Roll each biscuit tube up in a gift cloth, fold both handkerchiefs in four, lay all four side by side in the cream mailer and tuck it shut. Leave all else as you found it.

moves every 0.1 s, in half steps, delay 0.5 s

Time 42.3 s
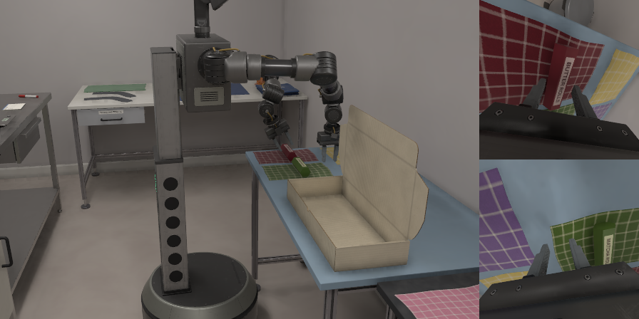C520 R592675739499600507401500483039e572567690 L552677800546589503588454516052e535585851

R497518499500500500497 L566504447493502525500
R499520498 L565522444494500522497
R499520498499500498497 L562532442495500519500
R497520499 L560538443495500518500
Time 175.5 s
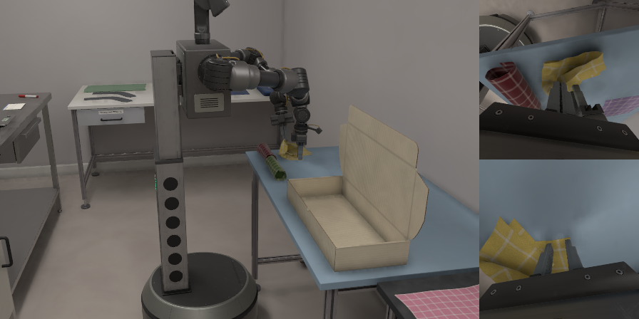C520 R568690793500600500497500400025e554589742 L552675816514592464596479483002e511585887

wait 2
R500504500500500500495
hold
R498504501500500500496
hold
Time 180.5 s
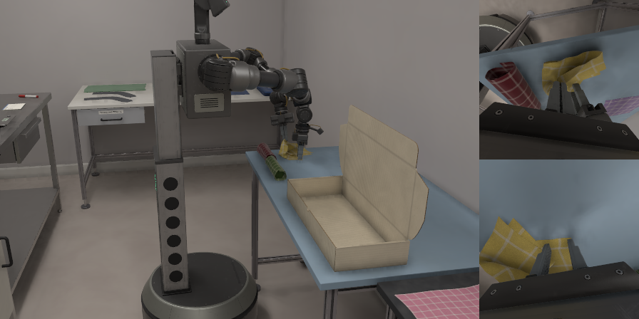C520 R567690794494600500497500400033e553589743 L552675816514592464596479483002e511585887

hold
hold
R497504499
R497504499500500500495
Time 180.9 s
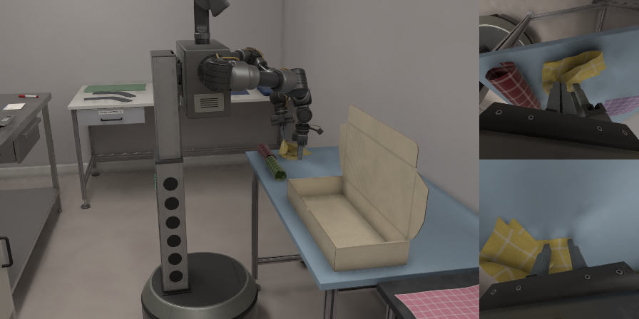C520 R567690794495600500497500400029e553589743 L552675816514592464596479483002e511585887

hold
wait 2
R500504500499500503496
hold
hold
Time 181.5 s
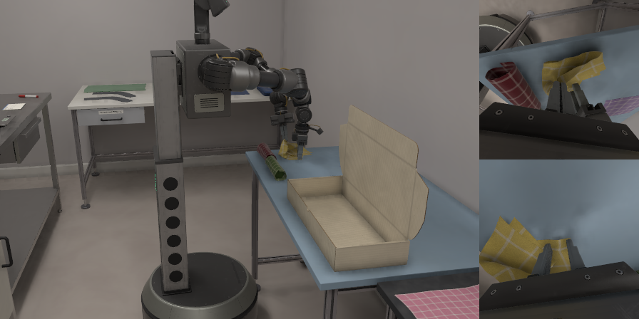C520 R567690794495600500497500400029e553589743 L552675816514592464596479483002e511585887

hold
R499504498500500500496 L500500500
hold
R500504500
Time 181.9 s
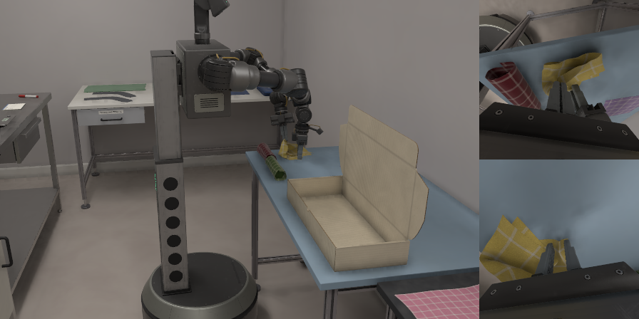C520 R567690794494600500497500400020e553589743 L552675816514592464596479483002e511585887

hold
R499504498500500500496
hold
R499504498
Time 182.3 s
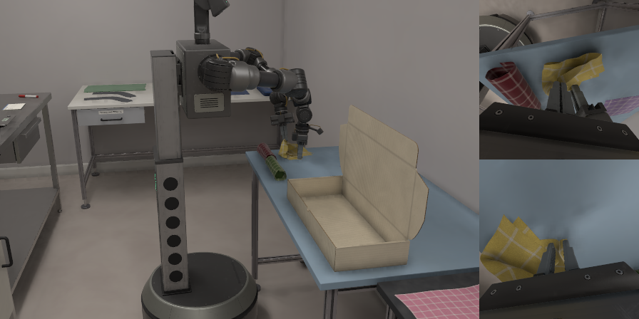C520 R567690794494600500497500400016e553589744 L552675816514592464596479483002e511585887

hold
R499504498500500500497
R500504500500500500497
R500504500500500500497
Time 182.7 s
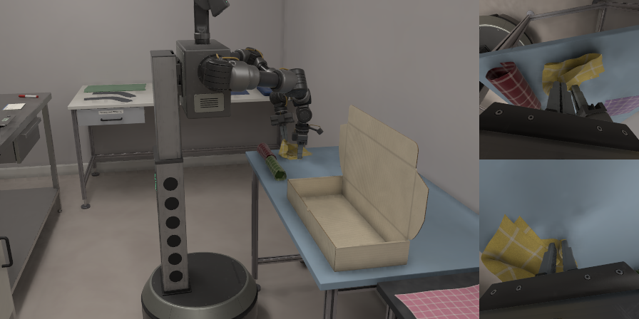C520 R567690794494600500497500400012e553589744 L552675816514592464596479483002e511585887

hold
R499504498498500501507
R499504498498500501505
hold
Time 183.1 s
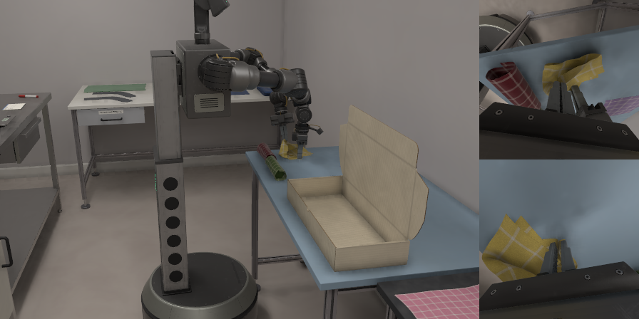C520 R567690794495600500497500400009e553589744 L552675816514592464596479483002e511585887

R498504501
R498504501501500502497
hold
hold
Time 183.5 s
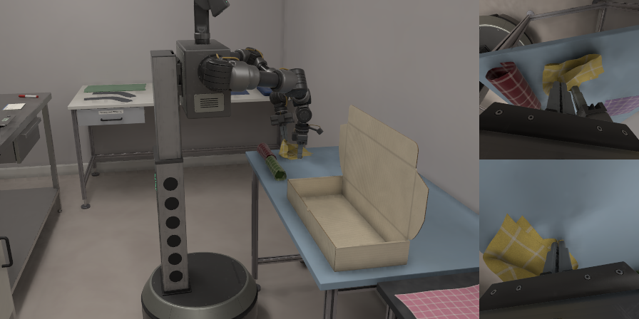C520 R567690794495600500497500400003e553589744 L552675816514592464596479483002e511585887

hold
hold
R499504498500500500505
hold
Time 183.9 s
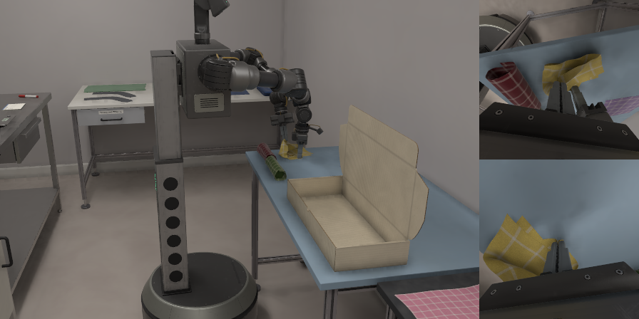C520 R567690794494600500497500400002e552590744 L552675816514592464596479483002e511585887

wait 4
R499498498500500500492 L500496500503498501500
R498490496 L500492500
R499476492 L502486499503496503500
R498464490 L501480497504494505500
R499456487500502500500 L500472496507492506500
R498454481501508502500 L498470496509490505500
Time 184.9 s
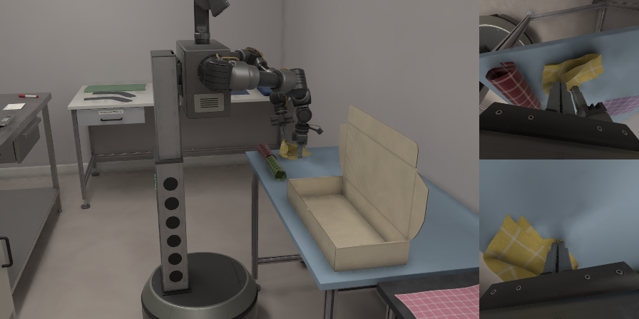C520 R567690794494600500497500400002e553590744 L552675816514592464596479484002e511585887

R498454475501516502500 L501466497509490505500
R498456470501524502500 L501466497509490507500
R496454467500530500500 L501466497508490508500
R497456464500532500500 L500466496508490508500
